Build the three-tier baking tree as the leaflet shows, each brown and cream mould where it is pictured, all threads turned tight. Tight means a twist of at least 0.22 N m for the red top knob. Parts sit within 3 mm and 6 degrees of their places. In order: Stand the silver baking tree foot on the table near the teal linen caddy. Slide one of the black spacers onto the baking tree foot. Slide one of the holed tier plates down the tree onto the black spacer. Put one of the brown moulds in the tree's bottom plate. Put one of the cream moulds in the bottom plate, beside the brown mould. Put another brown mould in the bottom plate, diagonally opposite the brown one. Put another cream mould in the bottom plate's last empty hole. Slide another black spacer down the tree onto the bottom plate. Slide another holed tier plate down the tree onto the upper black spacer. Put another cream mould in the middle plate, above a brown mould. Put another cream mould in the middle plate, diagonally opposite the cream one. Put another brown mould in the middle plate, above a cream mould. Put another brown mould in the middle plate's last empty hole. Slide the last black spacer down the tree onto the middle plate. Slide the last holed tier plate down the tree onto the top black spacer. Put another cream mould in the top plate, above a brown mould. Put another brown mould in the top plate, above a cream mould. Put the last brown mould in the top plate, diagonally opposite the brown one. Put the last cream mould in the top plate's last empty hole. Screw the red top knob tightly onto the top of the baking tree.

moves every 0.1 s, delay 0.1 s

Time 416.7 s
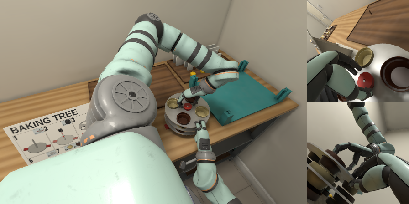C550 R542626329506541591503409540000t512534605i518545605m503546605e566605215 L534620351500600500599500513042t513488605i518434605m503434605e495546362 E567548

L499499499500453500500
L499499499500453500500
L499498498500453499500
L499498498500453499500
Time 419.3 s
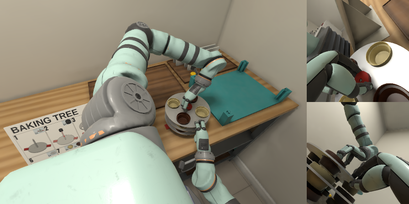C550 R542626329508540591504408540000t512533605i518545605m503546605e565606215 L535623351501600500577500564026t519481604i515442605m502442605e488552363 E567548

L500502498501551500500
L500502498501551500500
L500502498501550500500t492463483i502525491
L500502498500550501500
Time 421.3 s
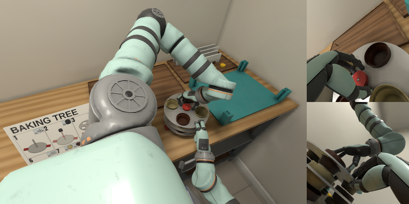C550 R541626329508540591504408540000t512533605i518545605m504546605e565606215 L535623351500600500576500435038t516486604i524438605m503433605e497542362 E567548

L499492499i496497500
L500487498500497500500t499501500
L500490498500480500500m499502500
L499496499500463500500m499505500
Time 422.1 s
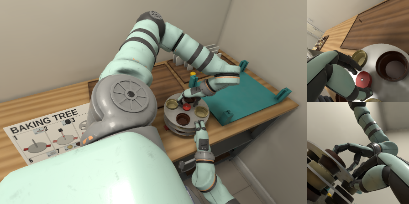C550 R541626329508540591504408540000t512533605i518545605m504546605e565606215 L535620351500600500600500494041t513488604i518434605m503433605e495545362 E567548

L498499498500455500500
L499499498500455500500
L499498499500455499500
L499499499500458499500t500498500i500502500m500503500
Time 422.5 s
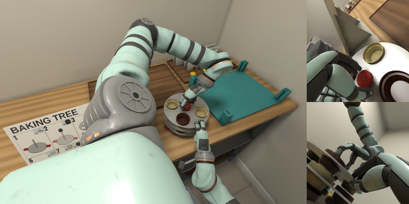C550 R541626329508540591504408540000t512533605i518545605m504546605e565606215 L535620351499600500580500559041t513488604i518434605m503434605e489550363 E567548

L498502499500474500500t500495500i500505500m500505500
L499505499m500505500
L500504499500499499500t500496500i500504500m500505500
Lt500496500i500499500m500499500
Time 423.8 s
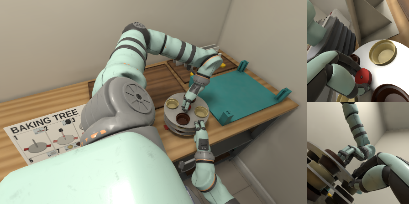C550 R541626329508540591504408540000t513533605i518545605m504546605e565606215 L535623351500600499562500578027t515478604i517437605m503441604e484552363 E567548

L499502500501532500500t501465483i501527491m501512496
L498502501500527500500
L498502502500522500500t494466484
L499502502501520500500m501508497
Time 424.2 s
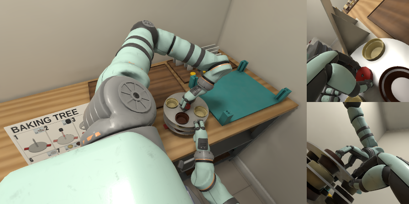C549 R541626330507540591504408540000t514533605i518545605m504546605e564606216 L535623351500600499588500547024t523478603i519437605m503444604e491551364 E567548

L499502501501520500500t490466483
L499501501501520500500
L499501501501519500500
L500501501500513500500t490465483
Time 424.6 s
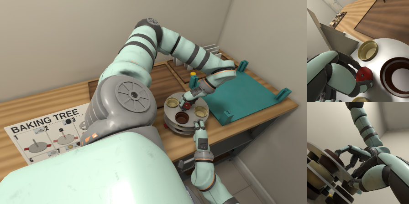C550 R541626329508540591504408540000t515533605i518545605m504546605e565606216 L535623351500600500598500521024t522478604i519437605m502445604e494549363 E567548

hold
L499501501t489465483m502507498
hold
Rt499520491i498490495 L499501501501503500500t488465483
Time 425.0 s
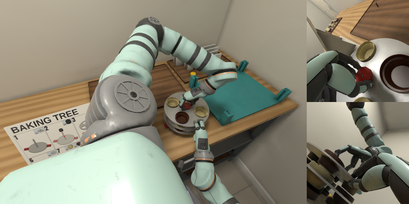C550 R541626329508540591504408540000t515533605i518545605m504546605e565606216 L535623351500600499599500515025t521478604i519437605m502445604e495548363 E567548

L499501501501509500500
L499501500500514500500
Rt498520492i500492497 L499501500500511500500
hold
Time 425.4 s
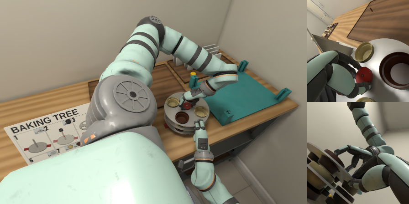C550 R541626329508540591504408540000t515533605i516544605m504546605e565606216 L535623351500600500600500505026t517479604i520437605m503444604e496548363 E567548

hold
Lt491464482
Lt495471488i498521494m501506498
Rt497520491 Lt497490498i499507499m501502500
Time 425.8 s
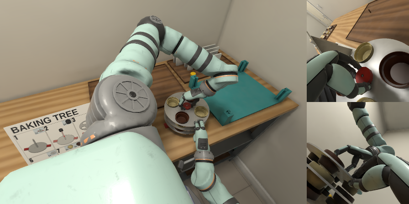C550 R541626329508540591504408540000t515533605i517545605m504546605e565606216 L535623351500600500600500503026t516479604i520437605m503444604e496548362 E567548

Lt501500500i500499500m500499500
Lt500501500i501499500
Lt499501499i501498500m500498500
Lt499501499i501498500m500497500
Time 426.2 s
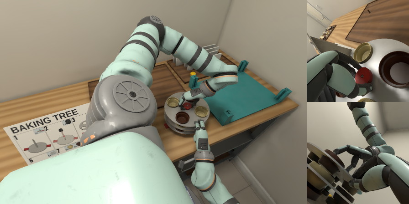C550 R541626329508540591504408540000t514534605i517545605m504546605e565606216 L535623351500600500600500502030t517482604i519435605m502443604e496548362 E567548

Lt499504500i500495500m500494500
Lt497505500i499496500m501494501
Rt498515494i500493497m500497499 Li498498500m501494501
Rt499505498i500498499m500499499 L499493498t497501500m501498501
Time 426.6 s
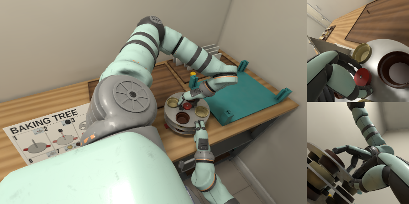C550 R541626329508540591504408540000t513533605i517545605m504546605e565606215 L535624351500600500600500502040t515486604i519431605m503436605e496548362 E567548

Rt500499500i500501500m500501500 L499486498t498503500i498496500m501495500
Rt500499500i500502500m500502500 L499476500t499509500i499491500m500491500
Rt500499500i500502500m500502500 L498467502t500514500i500486500m500486500
Rt500499500i500503500m500503500 L496463508t500512500m500488500
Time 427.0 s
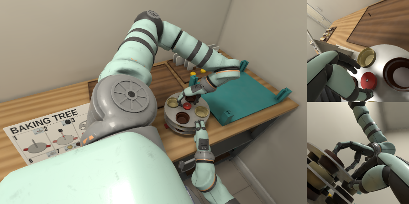C550 R541626329508540591504409540004t513531605i517547605m504547605e565606215 L534616351500600500600500501053t513492604i517425605m503429605e495544362 E567548

R499499497t500494499i500505500m500506500 L493462515i500496500m500493500
R499499492t500489498i500509500m500510500e504499497 L490465522i500501500
R498498486t500492499i501507500m500507500 L488469526i500502500
R497497476t500496500 L487474527
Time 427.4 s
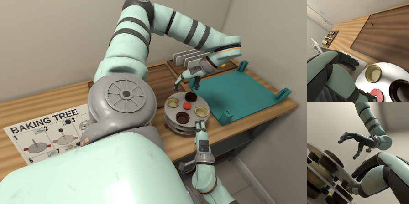C550 R541626327508541591504409540018t513524604i517553605m504555605e566606214 L531601360500600500600500501070t513501604i518418605m503420605e488534362 E567548

R497495466 L488478525
R496488461i500501500 L492484517
R496480459e516503466 L495490510
R496476460m500500501e516499468 L497495504
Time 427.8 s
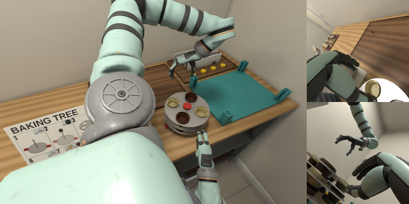C550 R540623312508541591504409541022t513522605i517556605m504557605e571609202 L527593370500600499600500501070t513502604i518419605m503419605e483529361 E567548

R496476464e513498472
R497482474
R497488484
R498493492 L499498499
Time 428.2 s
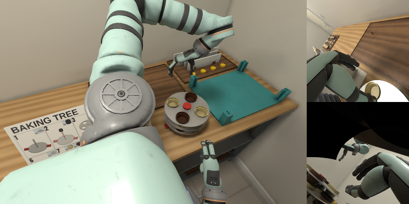C549 R539615299508541591504409541022t513522605i517557605m504557606e577609190 L527593371500600500600500501070t513502604i518419605m503419605e482529361 E567548

hold
hold
hold
R504497500t500495500i500506501m500505500 L502500496500498500500
R509496501t500489500i500511501m500511500 L504502493500494500500
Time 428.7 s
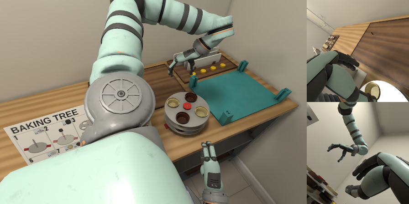C550 R539614298508541591504409541022t513522605i517557605m504557606e577609188 L527593371500600500600500501070t513502604i518419605m503419605e482529361 E567548

R516495504t500485500i500515500m500515500 L508505489500489500500
R522493506 L511508486500486500500
R525493506e513488503 L512509484500484500500
R524493506e513487503 L513509484500483500500
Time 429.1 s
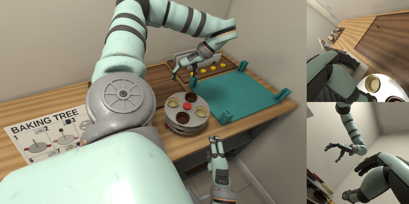C550 R545612300508541591504409541050t513508605i517571606m503571606e581606188 L530595367500600500599500516070t513502604i518419605m503419605e486531361 E567548

R517494505 L513509484500482499500
R511495502 L512509483500482499500
R505496500 L511509483500483500500
R501498499 L512508483500483500500
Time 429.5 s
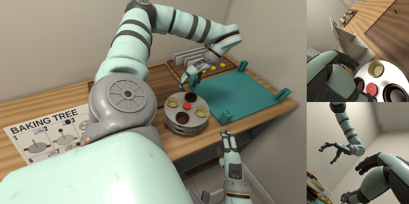C550 R553610303507541591504409541054t513506605i517573605m503573606e584602189 L536600360500600500591500542070t513502604i518419605m503419605e490537362 E567548

L513509483500483499500
L513509484500483499500
L512510484500483500500
L512512483500483500500
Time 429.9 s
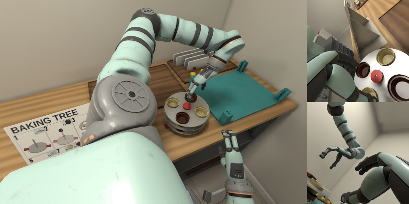C550 R554610303508541591504409540054t513506605i517573605m503573606e585602189 L542605353500600500577500564070t513502604i518419605m503419605e493543363 E567548

L512516483500483499500
L512520485500484499500
L508524489500488499500
L504525493500493499500t500495500i500503500m500503500
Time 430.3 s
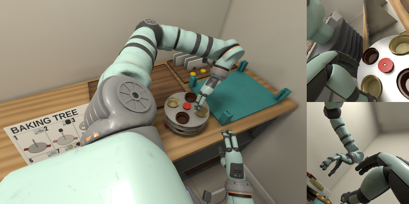C550 R554610303508541591504409540054t513506605i517573605m503573606e585602189 L548613347499600500558500582070t513502604i518419605m503419605e494551363 E567548

L501520496t500493500i500505500m500505500
L500513498t500493500i500505500m500505500
L499505499t500493500i500505500m500505500
L499500499t500494500i500505500m500505500
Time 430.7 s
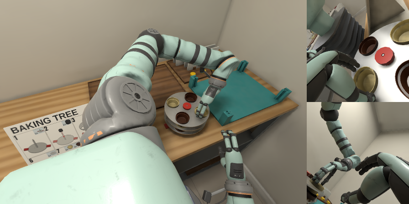C550 R554610303508541591504409541054t513506605i517573605m503573606e585602189 L549622345500600500552500585060t513496604i518424605m503424605e495557362 E567548

Lt500494500i500505500m500505500
Lt500499500i500501500m500501500
Lt500494500i500502500
Lt500492500i500504500m500501500
Lt500494500i500503500
Lt500499500i500501500m500501500
Lt500502500i500499500m500499500
Lt500503500i500499500
Lt500503500i500498500m500498500
Lt500503500i500497500m500497500
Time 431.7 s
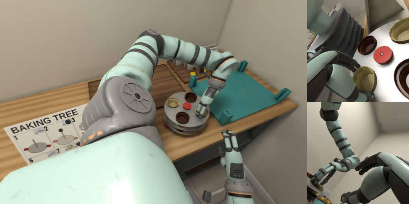C550 R554610303508541591504409540054t513506605i517573605m503573606e585602189 L549623345500600500553500585057t513495604i518425605m503425605e495557362 E567548

Lt500506500i500495500m500495500
Lt500505500i500497500m500497500
hold
Lt500501500
hold
L499493498
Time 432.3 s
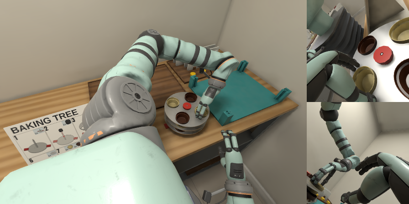C550 R554610303508541591504409540054t513506605i517573605m503573606e585602189 L549623345500600500553500585066t513500604i518422605m503421605e495557362 E567548

L499485499t500502500i500497500m500498500
L499474500t500505500i500495500m500495500
L498465502
L495461509
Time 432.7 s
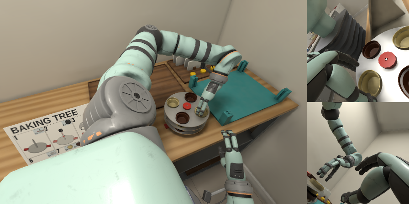C550 R554610303508541591504409540054t513506605i517573605m503573606e584602189 L549615346500600500553500585073t512503604i518418605m503418606e494554362 E567548

L492461517
L489466525
L487472530
L486476531
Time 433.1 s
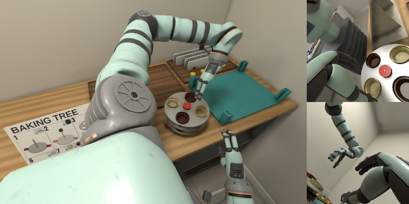C550 R554610303508541591504409540054t513506605i517573605m503573606e585602189 L545600355501600500553500585076t512505604i518417605m503417606e490544363 E567548

L487479528
L490485520
L494490512
L497495504
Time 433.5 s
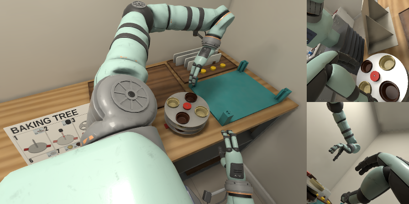C550 R554610303508541591504409540054t513506605i517573605m503573606e585602189 L540592366501600500553500585076t513505604i518417605m503417606e488539362 E567548

hold
hold
hold
hold
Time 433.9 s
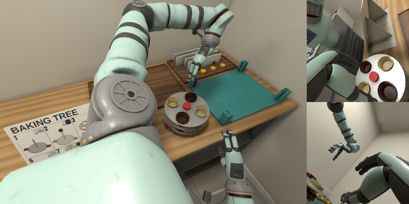C550 R554610303508541591504409540054t513506605i517573605m503573606e585602189 L540592367500600500553500585076t513505604i518417605m503417606e487538362 E567548

hold
hold
hold
hold
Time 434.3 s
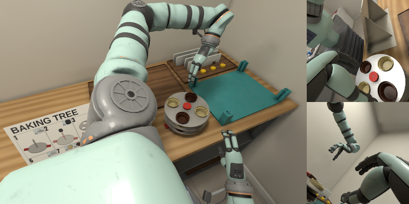C550 R554610303508541591504409540054t513506605i517573605m503573606e585602189 L540592367500600500553500585076t513505604i518417605m503417606e487538362 E567548

done
